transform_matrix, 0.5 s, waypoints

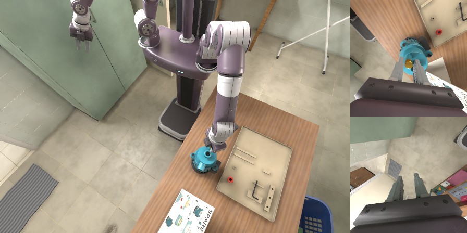R 327 -429 420, 31 -29 -91, -54 73 -42, 30. L 432 395 273, 1 0 -100, 68 74 1, 27. Base. Camera 684 369 1004, -37 -25 -89, -50 87 -3
right matrix: -0.780 -0.542 0.312 0.327 -0.622 0.728 -0.288 -0.429 -0.071 -0.419 -0.905 0.420; gripper: 0.030
left matrix: -0.738 0.675 0.014 0.432 0.675 0.738 0.003 0.395 -0.009 0.012 -1.000 0.273; gripper: 0.027
base: 0.000 0.000 0.000

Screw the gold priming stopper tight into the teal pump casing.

right matrix: -0.780 -0.542 0.313 0.327 -0.622 0.728 -0.289 -0.429 -0.071 -0.420 -0.905 0.420
left matrix: -0.922 -0.387 0.007 0.432 -0.387 0.922 0.004 0.397 -0.008 0.001 -1.000 0.272
